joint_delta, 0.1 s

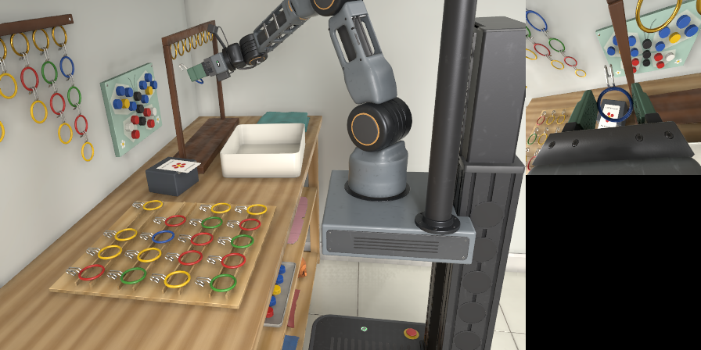R joints 36 17 104 98 40 -111, 589 -231 337, 94 11 -32, 8 -99 -11, 54. Torso joints 469. Base. Camera 96 1028 580, 22 -89 -40, -98 -21 -7

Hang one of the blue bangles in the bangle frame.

R536536457596549400496 B500500500
